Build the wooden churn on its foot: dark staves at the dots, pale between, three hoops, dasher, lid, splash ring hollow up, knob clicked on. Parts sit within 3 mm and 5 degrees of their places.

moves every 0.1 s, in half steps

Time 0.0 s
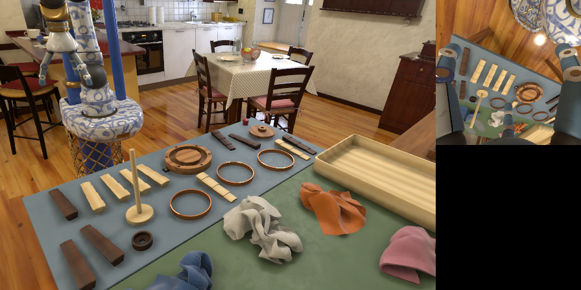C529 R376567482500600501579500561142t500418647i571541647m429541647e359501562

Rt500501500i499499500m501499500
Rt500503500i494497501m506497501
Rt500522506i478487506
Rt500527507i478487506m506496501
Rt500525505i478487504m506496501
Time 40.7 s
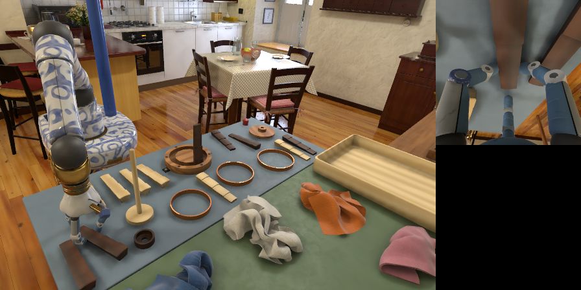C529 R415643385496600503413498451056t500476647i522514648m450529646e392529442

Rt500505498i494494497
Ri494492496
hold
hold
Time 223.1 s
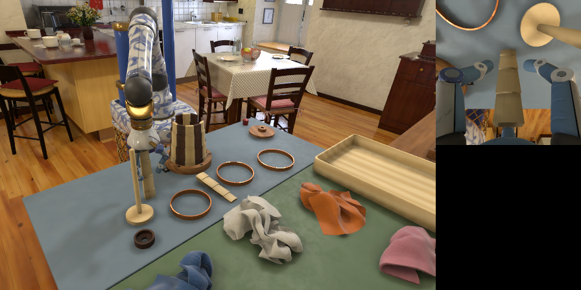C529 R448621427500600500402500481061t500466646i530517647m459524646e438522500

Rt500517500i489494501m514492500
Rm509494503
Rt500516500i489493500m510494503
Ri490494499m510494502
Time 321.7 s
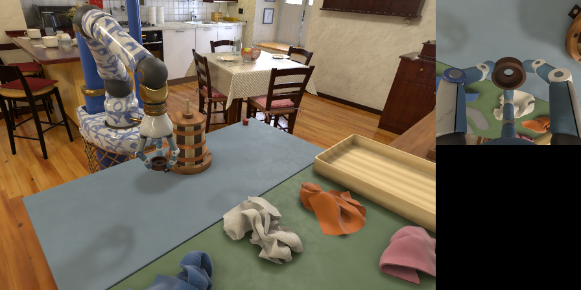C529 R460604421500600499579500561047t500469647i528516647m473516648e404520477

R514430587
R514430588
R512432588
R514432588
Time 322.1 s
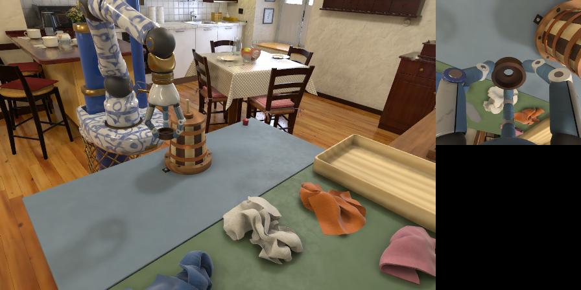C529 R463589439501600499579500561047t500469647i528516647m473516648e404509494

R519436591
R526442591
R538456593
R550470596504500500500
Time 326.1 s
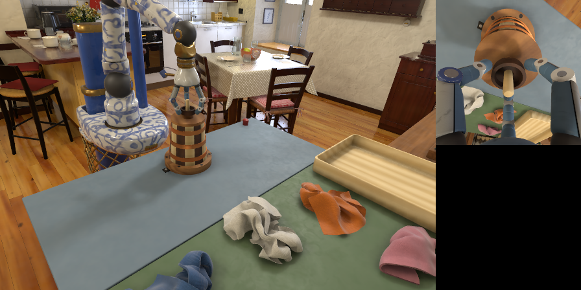C529 R475591482502600500579498561059t500462647i533518647m467519648e407502522

hold
Rm499500499
R500492500
R500478500
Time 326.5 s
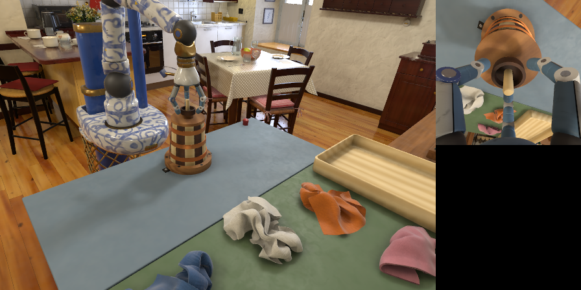C529 R475590482503600500579498561063t500461647i534520647m465520647e407501522

R498470499
R498470499
R500480500
R502490501
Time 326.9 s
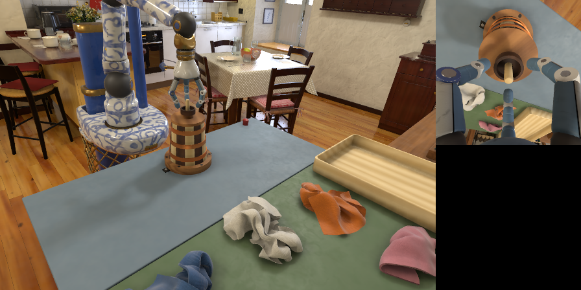C529 R475584482503600500579498561063t500461647i534520647m465520647e407501525

hold
hold
hold
R499476502
R503454510
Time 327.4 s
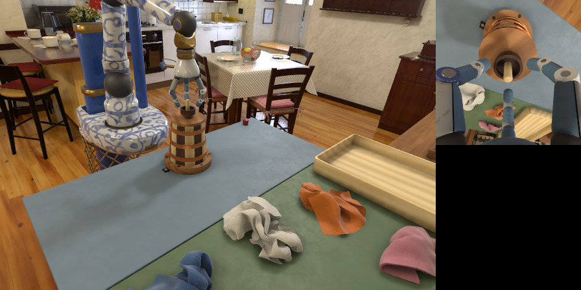C529 R475584482502600500579498561063t500461647i534520647m465520647e407501526

R513462545
R525484580e504500546
R533498600501500503500e505500544
R536506603
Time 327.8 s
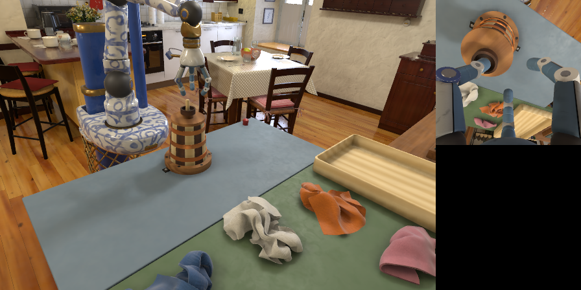C529 R480577496502600500579499561063t500461647i534520647m465520647e408501535

R543516597
R549526591
R558534584e521508371
R563540577
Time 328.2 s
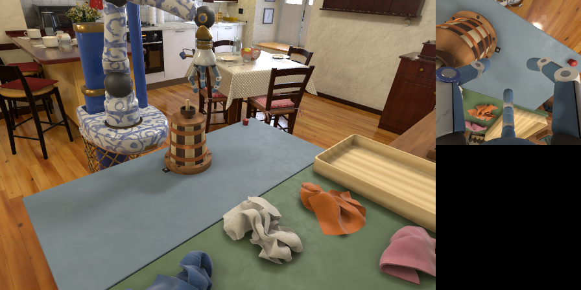C529 R489582516501600500579499561063t500461647i534520647m465520647e410502522

R569548573
R571552574
R569552571
R568554570
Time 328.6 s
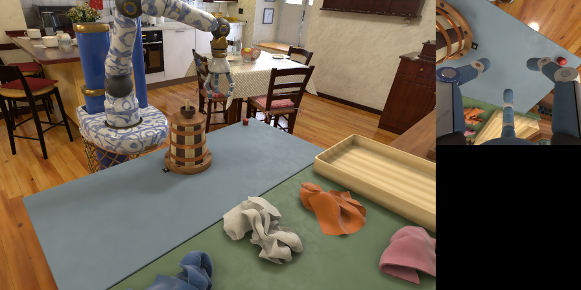C529 R502591530500600500579499561063t500461647i534520647m465520647e429509507

R568552570
R569552571
R568552568
R568552568
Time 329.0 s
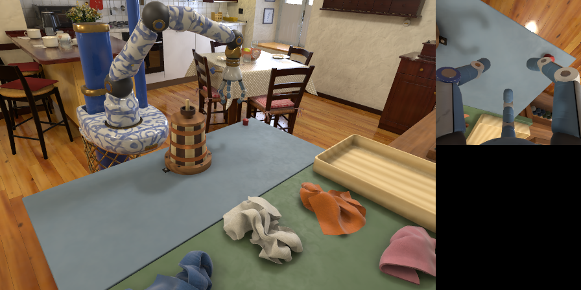C529 R518604548500600500579500561063t500461647i534520647m465520647e449520509

R568552568
R570552569e580568543
R568552568500500500500
R566554568
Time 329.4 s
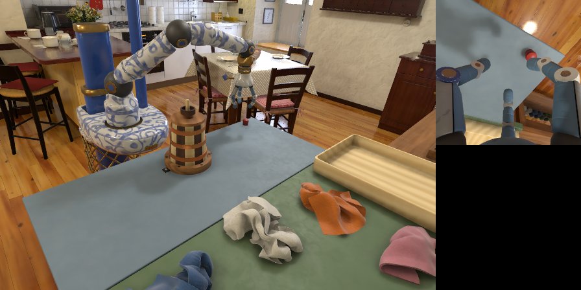C529 R532615563499600500579501561063t500461647i534520647m465520647e466534519

R558560560
R546564547
R529560526
R512548507
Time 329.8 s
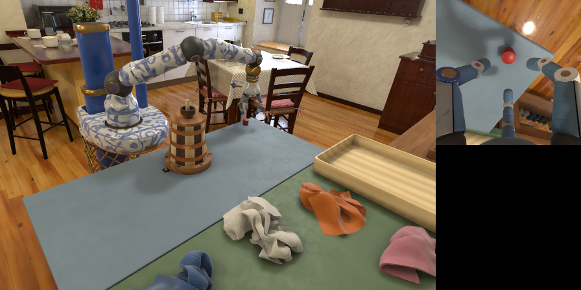C529 R542629574499600500579501561063t500461647i534520647m465520647e476548530

R503526497
hold
hold
hold
hold
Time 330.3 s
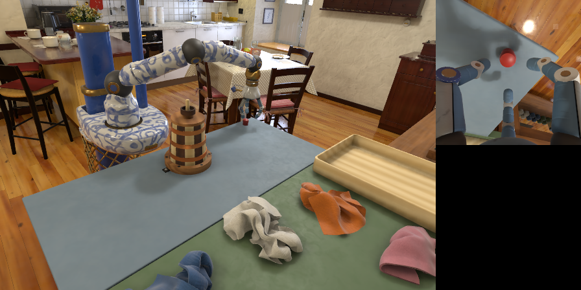C529 R542632573500600500579500561063t500461647i534520647m465520647e476549529

R488516504
R478534507
R485540505
R496536500
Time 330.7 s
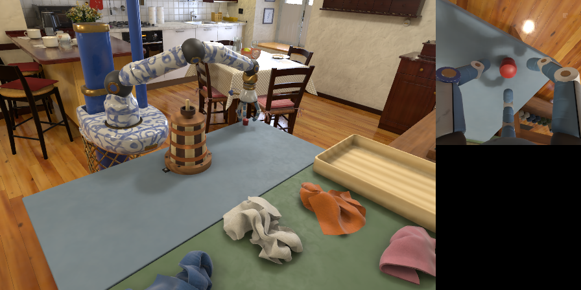C529 R540637574500600500579500561063t500461647i534520647m465520647e476550529

R498522499
hold
hold
hold
Rt500503500i497498500m503499500
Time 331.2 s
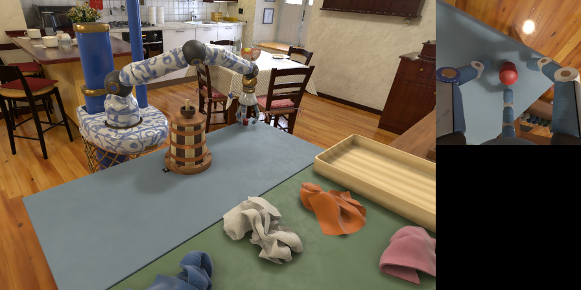C529 R539641574500600500579500561063t500461647i534520647m465520647e477551529

Rt500509500i493496500m508496500
Rt500512500i489494500m511494500
R500500500t500513500i489494500m511494500
Rt500513500i489494500m511494500
